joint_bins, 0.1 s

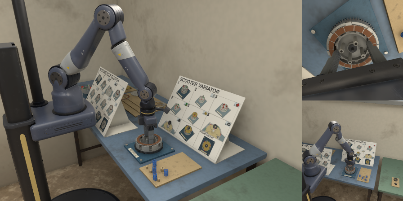R joints 49 50 98 0 32 -36, 327 -312 63, 0 0 -100, -24 -97 0, 66. Torso joints 574. Base. Camera -159 -1182 639, 47 80 -37, 86 -51 -2

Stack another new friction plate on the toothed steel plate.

128 129 128 128 128 128 160 128 128 128 128
